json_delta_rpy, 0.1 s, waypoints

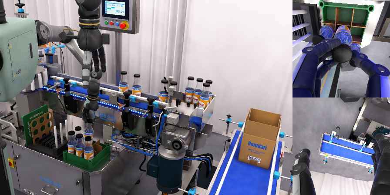R 446 -190 839, 0 0 -100, 0 100 0, 126, tips 0 -75 145, 23 74 147, 0 74 147, -23 74 147. L 237 541 269, -15 -1 -99, 91 -39 -13, 34, tips 0 28 144, 23 -10 147, 0 -24 146, -23 -11 147. Base. Camera 660 -1035 1146, -4 91 -40, 100 6 4

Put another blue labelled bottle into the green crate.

{"right": {"position": {"x": 0.1, "y": -0.5, "z": 0.2}, "rotation": {"roll": 0.1, "pitch": -0.1, "yaw": 0.0}}, "left": {"position": {"x": -10.3, "y": -3.9, "z": -5.6}, "rotation": {"roll": 0.6, "pitch": -2.8, "yaw": 0.0}, "grip": 0.16, "thumb": {"thumb_x": 0.0, "thumb_y": -22.8, "thumb_z": -7.9}, "index": {"index_x": 0.0, "index_y": 12.5, "index_z": -5.1}, "middle": {"middle_x": 0.0, "middle_y": 12.3, "middle_z": -3.5}, "ring": {"ring_x": 0.0, "ring_y": 11.3, "ring_z": -4.7}}, "base": {"forward": -0.1, "left": 0.0, "turn_left": -0.1}}
